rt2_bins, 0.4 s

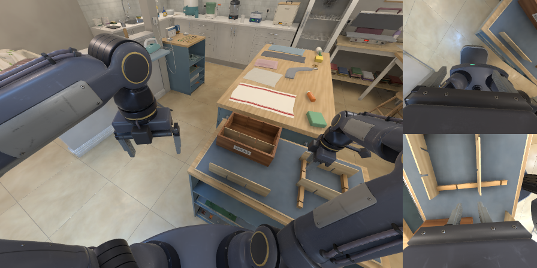R 330 -483 145, 1 0 -100, -82 57 -1, 36. L 295 91 355, 0 0 -100, 0 -100 0, 110. Base. Camera 51 -8 667, 68 -6 -73, -9 -100 0

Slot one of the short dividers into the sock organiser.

0 73 85 124 128 129 128 171 128 128 128 128 128 128 0 128 128 128
